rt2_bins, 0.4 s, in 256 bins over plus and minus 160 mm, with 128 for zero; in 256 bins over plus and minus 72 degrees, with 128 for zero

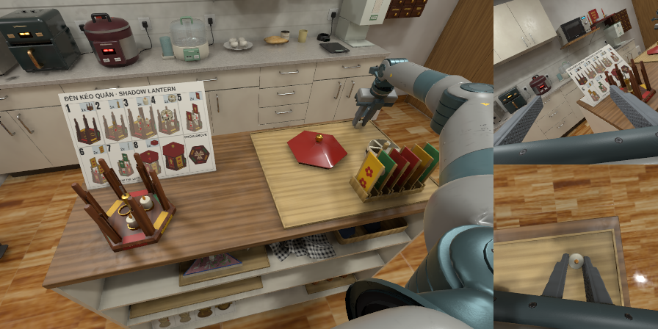R 618 -831 37, 24 -14 -96, -51 -86 0, 27. L 464 473 293, 75 -66 -7, -64 -70 -32, 128. Base. Head -28 45. Camera 126 -39 582, 63 -33 -70, -46 -89 0

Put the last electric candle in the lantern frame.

0 128 129 138 128 128 128 212 128 128 128 128 128 128 0 128 128 128 128 128
